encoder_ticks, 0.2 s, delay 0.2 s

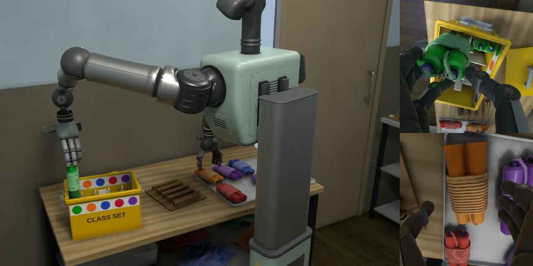R joints 82 33 -127 73 -47 7 -136, 559 -279 87, -1 5 -100, 1 -100 -5, 91, tips 0 -55 145, 23 54 147, 0 53 147, -23 54 147. L joints 111 43 -132 77 -69 22 -71, 584 410 317, -6 2 -100, 97 -21 -6, 57, tips 0 6 143, 23 -65 147, 0 -69 146, -23 -27 147. Torso joints 929. Base. Camera -861 1020 963, 71 -62 -35, -66 -75 -1
2981,2420,601,2883,1518,2124,505,91,0,-55,145,23,54,147,0,53,147,-23,54,147,3310,2543,541,2924,1259,2293,1236,57,0,6,143,23,-65,147,0,-69,146,-23,-27,147,929,0,0,2048

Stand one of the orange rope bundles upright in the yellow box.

2924,2388,595,2816,1558,2127,493,84,0,-52,145,23,49,147,0,49,147,-23,49,147,3181,2531,603,2858,1281,2244,1214,42,0,0,140,23,-61,148,0,-60,148,-23,-26,147,930,0,0,2048
